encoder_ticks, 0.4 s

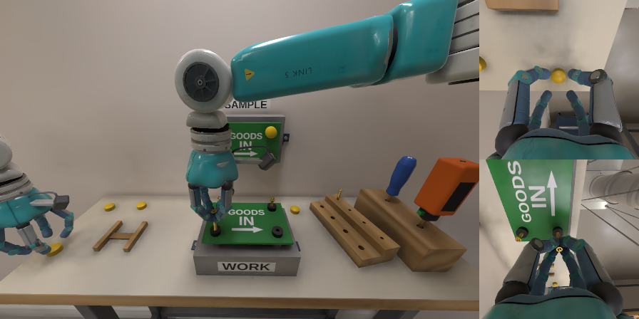R joints 82 13 -81 82 -95 79 130, 391 46 135, -5 3 -100, -70 72 6, 0, tips 0 -7 123, 6 0 123, 0 6 123, -7 0 123. L joints 51 73 -80 96 -100 59 -99, 411 426 38, 1 0 -100, -71 -70 0, 40, tips 0 27 123, 27 0 123, 0 -27 123, -27 0 123. Torso joints 570. Base. Head 0 25. Camera 168 0 347, 91 0 -42, 0 -100 0
2977,2195,1121,2981,963,2949,3529,0,0,-7,123,6,0,123,0,6,123,-7,0,123,2629,2884,1142,3145,910,2718,921,40,0,27,123,27,0,123,0,-27,123,-27,0,123,570,0,0,2048,2048,2332

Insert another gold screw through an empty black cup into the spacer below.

2974,2186,1119,2963,961,2946,3520,0,0,2,118,-8,0,115,0,-8,115,6,0,115,2629,2884,1142,3145,910,2718,921,40,0,27,124,26,0,124,0,-26,123,-27,0,123,570,0,0,2048,2047,2332
